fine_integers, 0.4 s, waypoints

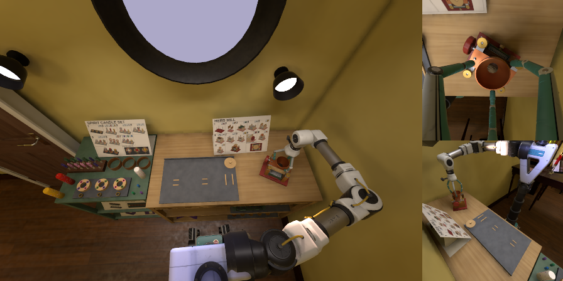R 491 -523 167, 0 0 -100, -52 -86 1, 96, tips 0 -55 199, 47 27 200, -47 27 200. Base. Camera 44 -19 1188, 54 -4 -84, -8 -100 -1
49071,-52258,16664,30209,-8424,-22,9591,0,-5455,19914,4705,2721,19965,-4691,2708,19954,0,0,0

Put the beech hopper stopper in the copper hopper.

49011,-52170,17599,30209,-8424,-20,10255,0,-5735,19913,5020,2892,19957,-5001,2913,19945,12,-6,-1
